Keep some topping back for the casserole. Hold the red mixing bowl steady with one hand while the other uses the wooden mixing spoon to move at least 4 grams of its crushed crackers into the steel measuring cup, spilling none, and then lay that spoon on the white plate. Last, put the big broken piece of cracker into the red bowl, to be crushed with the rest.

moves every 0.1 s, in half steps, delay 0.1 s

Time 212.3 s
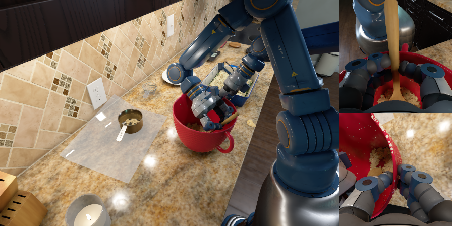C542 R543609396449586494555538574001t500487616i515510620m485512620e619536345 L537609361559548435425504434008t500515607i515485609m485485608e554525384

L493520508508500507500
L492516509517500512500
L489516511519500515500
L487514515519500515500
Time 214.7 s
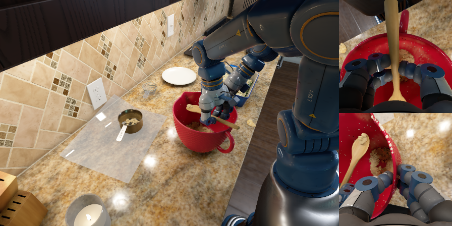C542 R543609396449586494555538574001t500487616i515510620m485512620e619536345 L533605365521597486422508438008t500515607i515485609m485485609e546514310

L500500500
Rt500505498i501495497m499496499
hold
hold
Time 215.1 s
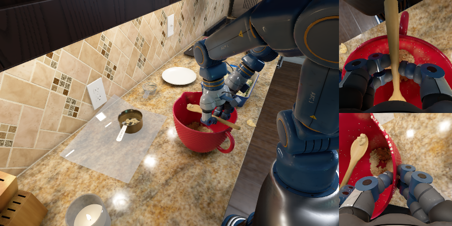C542 R543609396449586494555538574001t500487616i515510620m485512620e619536345 L533605365521597486422508438008t500515607i515485609m485485609e547514310

L500496497504500505500
L502492496507500509500
L504490495511500514500
L502488496512500516500
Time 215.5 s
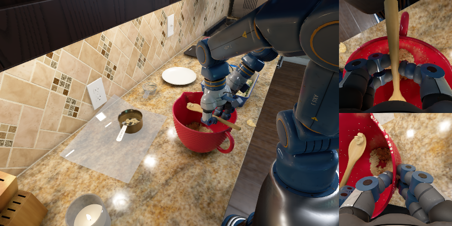C542 R543609396449586494555538574001t500487617i516510619m485511621e619536345 L533604364518598489422507438008t500515607i515485609m485485609e548515306

L501488494514502517500
L501488494516500518500
L499488496516500518500
L494488495512500516500
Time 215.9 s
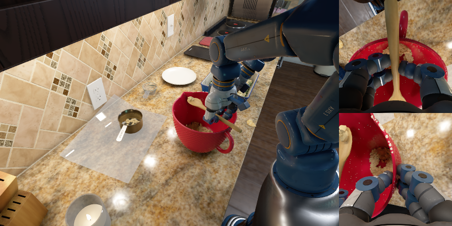C542 R543609396449586494555538574001t500487617i516510619m485511620e619536345 L534602363505600500421504439008t500515607i515485609m485485609e554517296

Ri500496499 L470492498509502511500
L447494503504504505500
L434496506
L434498506498504501500
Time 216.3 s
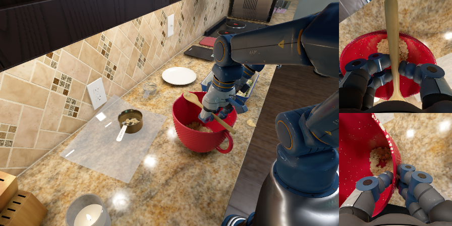C542 R543609396449586494555538574001t500487617i516510620m485511620e619536345 L528600363497600507420501441008t500515607i515485609m485485609e556519292

L435498505
L435498505498504501500
L434498506
L434498506500504500500
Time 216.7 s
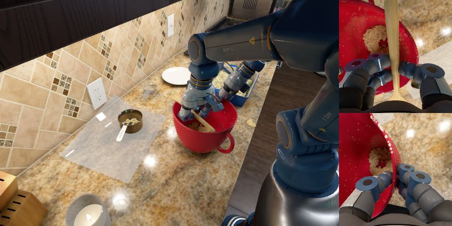C542 R543609396449586494555538574001t500487617i516509620m485511620e619536345 L513600364497600506418501443008t500515607i515485609m485485609e549518297

L435498505
L435498505498502501500
L435498505498504501500
Rt500506496i499498498m500497499 L437498506500504503500
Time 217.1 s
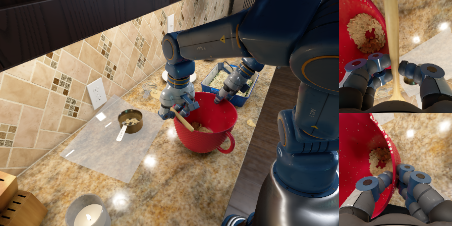C542 R543609396449586494555538574001t500487617i516509620m485511620e619536345 L498599365497600505417500445008t500515607i515485609m485485609e542519303

L437500506500504503500
L438504505
L444516506497502500500
L452528504496502498500i499507496m499508494
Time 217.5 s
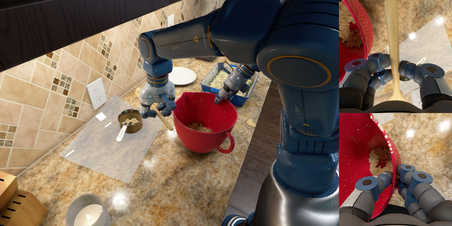C542 R543609396449586494555538574001t500487616i515510619m485511621e619536345 L484600366497600505415500447008t500515607i515485609m485485609e535522309

L468538505496502498500
L480546503496500498500
L487548503498500497500
L491548502498500497500
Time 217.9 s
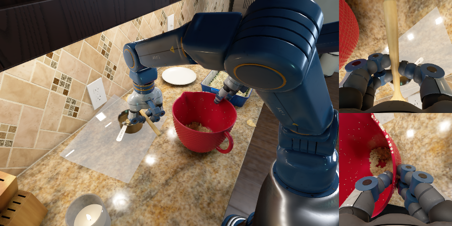C542 R543609396449586494555538574001t500487616i515510619m485511621e619536345 L476608367499600502415500448008t500515607i515485609m484485608e526526314

L491548502496500498500
L491544505495500496500
L491528505486500495500
L494512505481502495500
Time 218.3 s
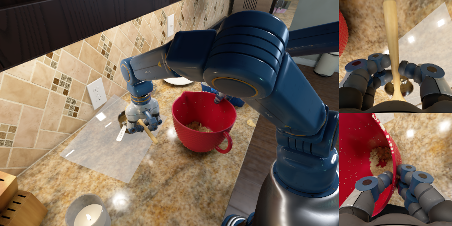C542 R543609396449586494555538574001t500487616i515510619m485511621e619536345 L474619368502600499414501448008t500515607i514485609m484485608e520532316

L495494506475502494500
L495480506469502493500
L495474506465504494500
L496474508465504494500
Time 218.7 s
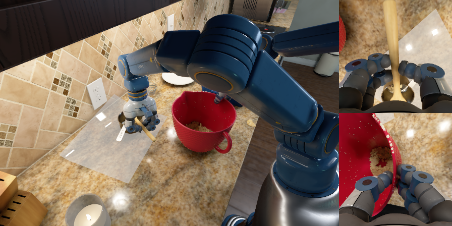C542 R543609396449586494555538574001t500487616i515510619m485511621e619536345 L472618369507598480414495450008t500515607i514485609m484485608e515535326

L495476509465506497500
L492480509466510501500
L492484509468514507500
L493488511469516512500
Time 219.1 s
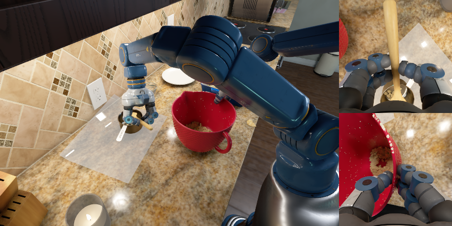C542 R543609396449586494555538574001t500487616i515510619m485511621e619536345 L471613371507589455411485457008t500515607i514485609m484485608e512539339

L493488511470518513500
L492488509471518512500i501508495m500507495
L493490508473516511500
L495492506476514511500
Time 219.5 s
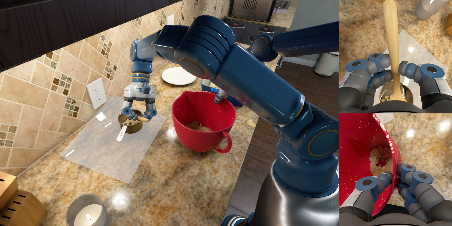C542 R543609396449586494555538574001t500487616i515510619m485511621e619536345 L469611373492576436409468474008t500515607i515485609m484485608e512541348

L495492506482512509500
L496494505485510507500
L498496504488508504500
L498496501491504505500
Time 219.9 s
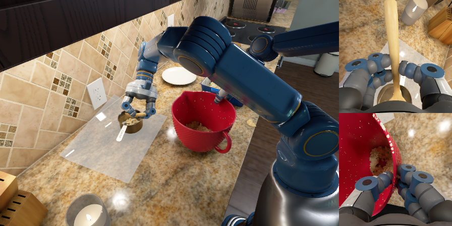C542 R543609396449586494555538574001t500487616i515510619m485511621e619536345 L468609375481565426410459488008t500515607i515485609m484485608e512542353

L498498501
L501500502500502500500
hold
L500498500500500500500
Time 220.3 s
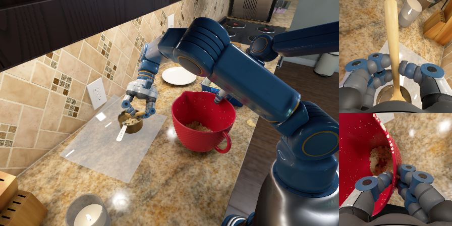C542 R543609396449586494555538574001t500487616i515510619m485511621e619536345 L468609375478561424410457492008t500515607i515485609m484485608e512543354

hold
L500500500
hold
L503498498507496499500
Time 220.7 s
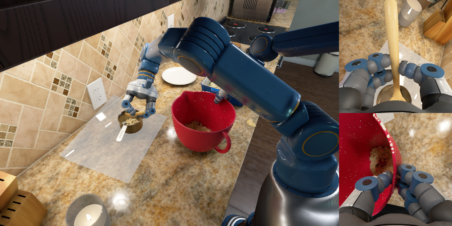C542 R543609396449586494555538574001t500487616i515510619m485510620e619536345 L468609375478561424410457492008t500515607i515485609m484485608e512543354

L505498494515492496500
L508498491524490494500
L510496490529486492500
L510494490531484491500
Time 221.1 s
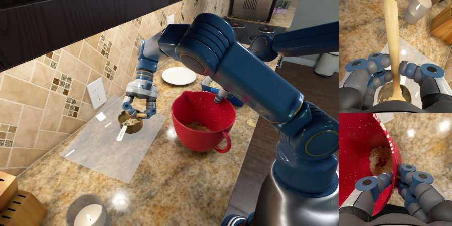C542 R543609396449586494555538574001t500487616i515510619m485510620e619536345 L469609374484571432410462481008t500515607i515485609m484485608e513540350

L510496490532484493500
L513494490534486494500
Ri499498499 L519490488534488494500
L525484486535490496500e542448457
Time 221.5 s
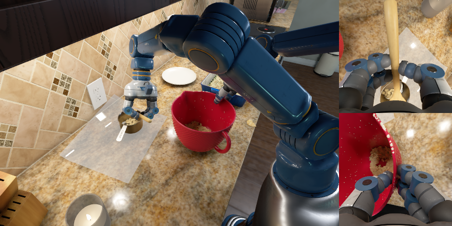C542 R543609396449586494555538574001t500487616i515510619m485510620e619536345 L472608371496587450411474463008t500515607i515485609m484485608e516534341

L532480485536494500500e558440457
L539476485535496503500e565442450
L546474484535496503500e563452438
L561474483531492501500e562462429
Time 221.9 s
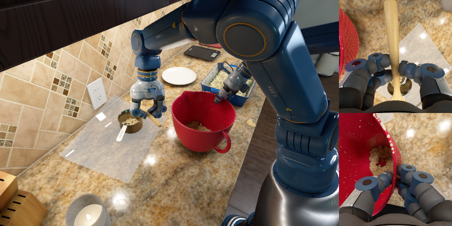C542 R543609396449586494555538574001t500487616i515511619m485511621e619536345 L479603368497597475413485453008t500515607i515485609m484485608e528522331

L579474484526486498500e559476419
L594476490518480494500e550484431
L600482495507476489500e542488450
L602486497501474489500i500508494
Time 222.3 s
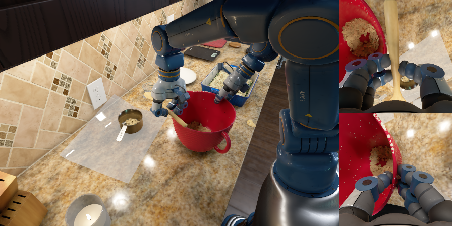C542 R543609396449586494555538574001t500487616i515511619m485511621e619536345 L497598366501600492419496442008t500515607i515485609m484485608e540516316

L602488497500472487500
L603486496502472486500
L603486496501472484500
L598488495496474482500
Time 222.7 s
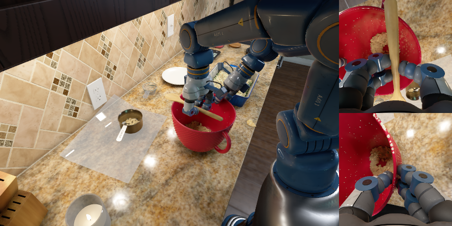C542 R543609396449586494555538574001t500487616i515511619m485511621e619536345 L520595366511599494432503427008t500515607i515485609m484485608e549514307

L589490497492478481500
L562494498488484474500
L534500499481490469500
L513502500480496468500
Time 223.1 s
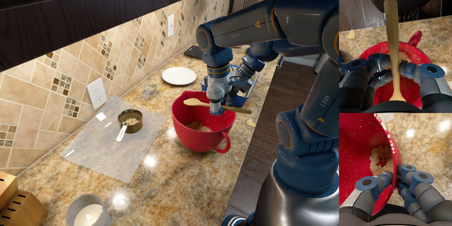C542 R544609396449586494555538574001t500487616i515511619m485511621e619536345 L536594365528595490444507417008t500515607i515485609m484485608e552514304

L504504499478498469500
L504506499479500470500
L504506499479500470500
L504512499479500470500
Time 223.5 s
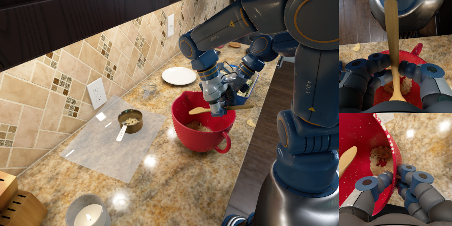C542 R543609396449586494555538574001t500487616i515511619m485511621e619536345 L538595365549584476447507416008t500515607i515485609m484485608e546512319

L506518498479500470500
L507522499481502472500
L507524499482502476500e540510672
Rt500507496m501497498 L509526498483500478500
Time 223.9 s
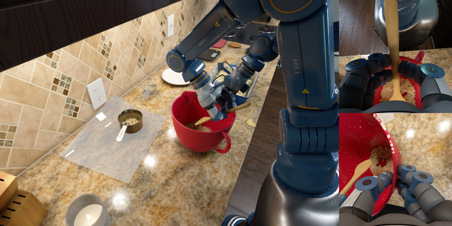C542 R543609396449586494555538574001t500487616i515511619m485511621e619536345 L539599365566566464448505415008t500515607i515485609m484485608e546511344

L510532497480500475500
L506534498483500475500
L502534499491500485500
L497530500
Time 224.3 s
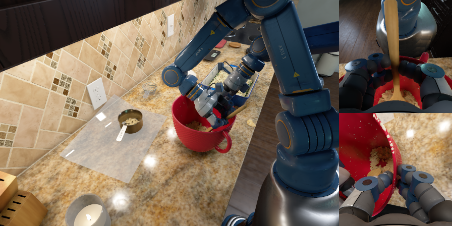C542 R543609396449586494555538574001t500487616i515511619m485511620e619536345 L541607365576548457449503414008t500515607i515485609m484485608e552522378

L496524501
L494522505502500503500
L491518507507500512500
L489516509512500519500
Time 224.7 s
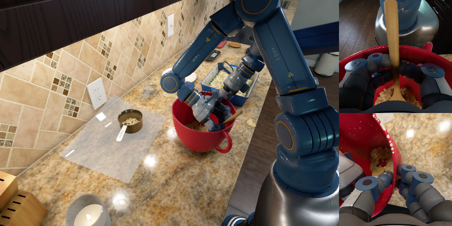C542 R543609396449586494555538574001t500487616i515511619m485511620e619536345 L539612365575549457449504414008t500515607i515485609m484485608e550528385

L486514508513500520500
L483514511512500519500
L481514515514500517500
L480512513512500516500
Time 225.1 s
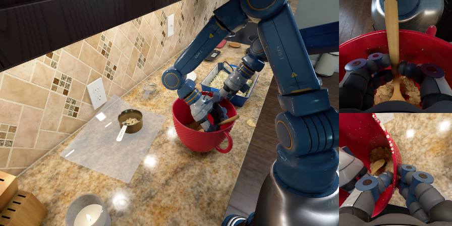C542 R543609396449586494555538574001t500487616i515511619m485511620e619536345 L536616368567564462448504415008t500515607i515485609m484485608e551524381

Ri500498500m500495498 L481510512509500515500
L484508512509500515500
L489498509511500514500
L492488503512500516500
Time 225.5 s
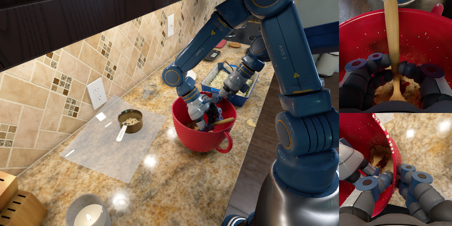C542 R543609396449586494555538574001t500487616i515511620m485511620e619536345 L532617371559574468447505415008t500515607i515485608m484485608e551521377

L497480500513500520500
L499478498513500520500
L500482497514500517500
L499484498514500517500e453492342
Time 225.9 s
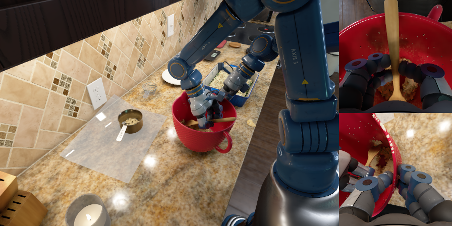C542 R543609396449586494555538574001t500487616i515511620m485511620e619536345 L532613371548584476447506416008t500515607i515485608m484485608e550512358

L499482498513500520500e469502362
L502480499513500520500
L504480499513498520500
L508482497514498517500
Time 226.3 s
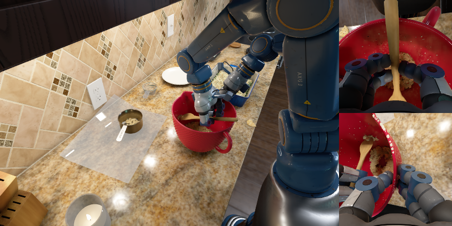C542 R543609396449586494555538574001t500487616i515511620m485511620e619536345 L532610370535592485445507416008t500515607i515485608m484485608e544512329

L514482489512500516500
L521482484510500513500
Rt500506497i501497498m500496498 L520486487505500509500
L515490493502500506500
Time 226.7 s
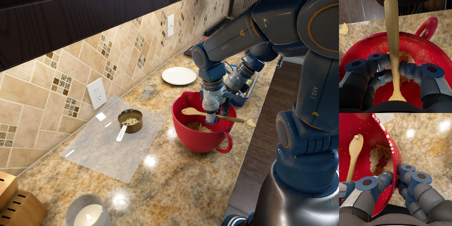C542 R543609396449586494555538574001t500487616i515511620m485511620e619536345 L535606368524597493445508417008t500515607i515485608m484485608e548512313

hold
L502498499
hold
hold
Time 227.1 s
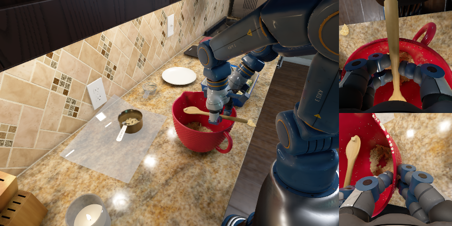C542 R543609396449586494555538574001t500487616i515511620m485511620e619536345 L537605367523597493445507417008t500515607i515485608m484485608e550513309

hold
L499498496496506495500
L497496492491510489500
L493494488486514485500
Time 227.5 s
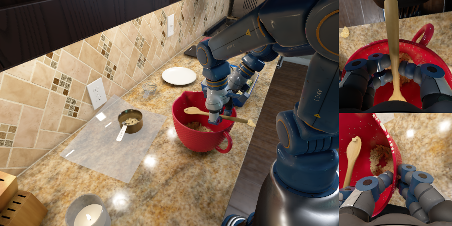C542 R543609396449586494555538574001t500487616i515511620m485511620e619536345 L537605366525596491443507418008t500515607i515485608m484485608e550513310

L492492483481518482500
L494492482480520480500
L494492482478522479500
L494492482478522479500
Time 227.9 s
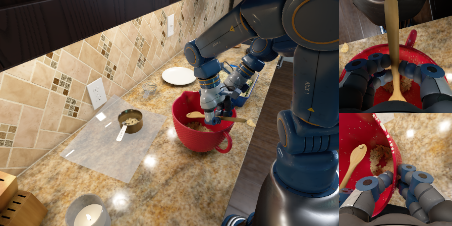C542 R543609396449586494555538574001t500487616i515511620m485511620e619536345 L535603363536590474433505426008t500515607i515485608m484485608e546512319

L494492482480520480500
L492492483478520482500
L493494485478522482500
L495498491476524483500
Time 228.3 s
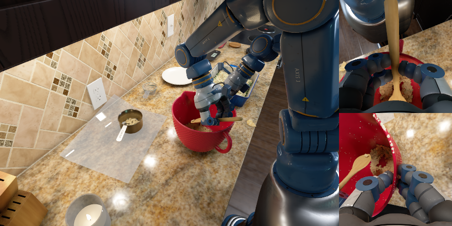C542 R543609396449586494555538574001t500487616i515511620m485511620e619536345 L533602359543577453422505437008t500515607i515485608m484485608e544511333

L495502494476524486500
L498504497476522488500
L497504500475524491500i499507495
L497506500475524491500
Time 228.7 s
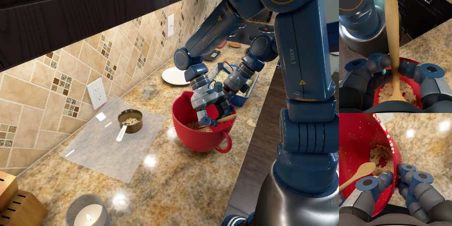C542 R543609396449586494555538574001t500487616i515511620m485511620e619536345 L532602358540562433413503451008t500515607i515485608m484485608e551512358

L497508500476524488500
L497508500476524488500
L497508500477522490500
L498516501485514494500
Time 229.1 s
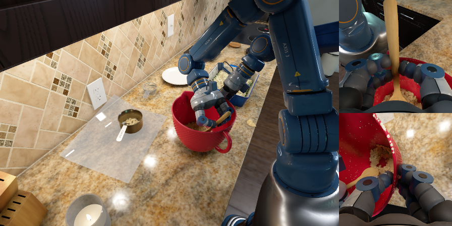C542 R543609396449586494555538574001t500487616i515511620m485511620e619536345 L532604358531545416406503467008t500515607i515485608m484485608e558519378

L499524506
L499526506498502501500
L499524506501500502500
L498522507512500503500
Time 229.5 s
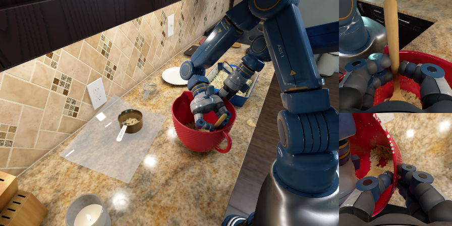C542 R543609396449586494555538574001t500487616i515511620m485511620e619536345 L531609359527540413404503471008t500515607i515485608m484485608e560525387

L495518506525500506500
L493516508531500507500
L493518513531500507500e495474464
L492518519526500505500
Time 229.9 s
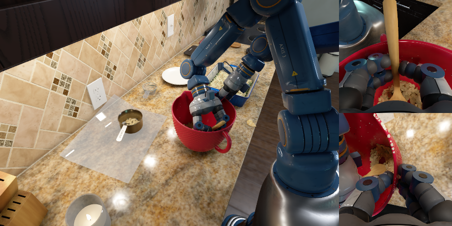C542 R543609396449586494555538574001t500488616i515512620m485511620e619536345 L530613361526556421404504472008t500515607i515485608m484485608e558522383

L492514522524500504500
L491516525521500504500
Rt500505497i500496498 L493516523519500505500
L493506521518500504500
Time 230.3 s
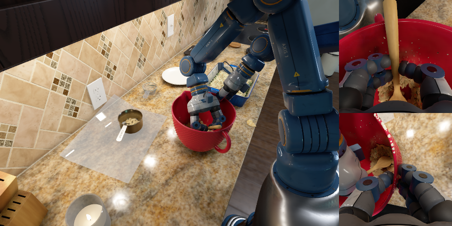C542 R543609396449586494555538574001t500488616i515512620m485511620e619536345 L528617366524570432404506473008t500515607i515485608m484485608e557519378

L495494514518500504500
L498486507522500506500
L501480502524500504500
L500480500524500504500
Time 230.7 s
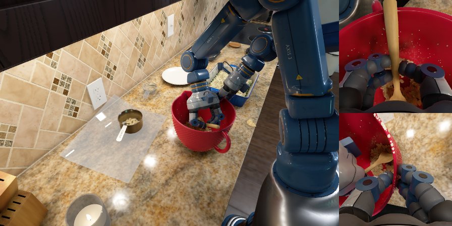C542 R543609396449586494555538574001t500487616i515511620m485511620e619536345 L528615369521580444404507474008t500515607i515485608m484485608e555514368

L502480499524500504500
L502480499524500504500
L500480497524500504500
L502480496524500504500
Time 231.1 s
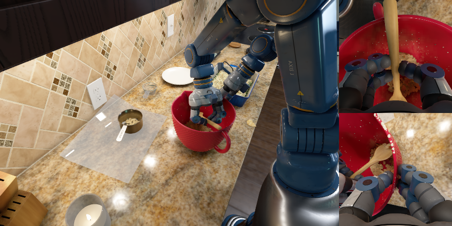C542 R543609396449586494555538574001t500487616i515512620m485511620e619536345 L528611369518590460403508475008t500515607i515485608m484485608e545511342

L504480495524500504500
L503480485521500504500
L505482474516498505500
L505484474512500503500
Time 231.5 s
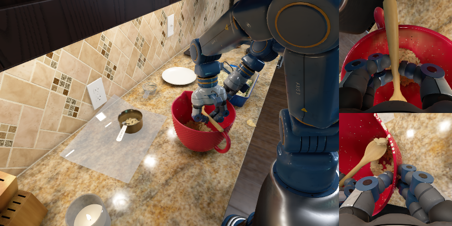C542 R543609396449586494555538574001t500487616i515511620m485511620e619536345 L528607366515596475403509477008t500515607i515485608m484485608e542514320

L504488479508500501500
L501494489
L500498497
hold
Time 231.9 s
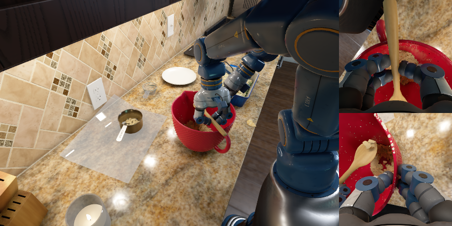C542 R543609396449586494555538574001t500487616i515512620m485511620e619536345 L529605362514597480403509477008t500515607i515485608m484485608e544516308

hold
hold
L500500500501500502500
hold
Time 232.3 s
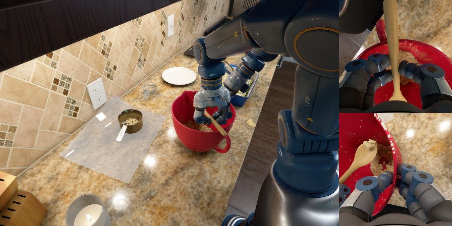C542 R543609396449586494555538574001t500487616i515512620m485511620e619536345 L529605362514597480403509477008t500515607i515485608m484485608e544516308

hold
L500496497504500502500
L500494497508498504500
L500492497515494506500
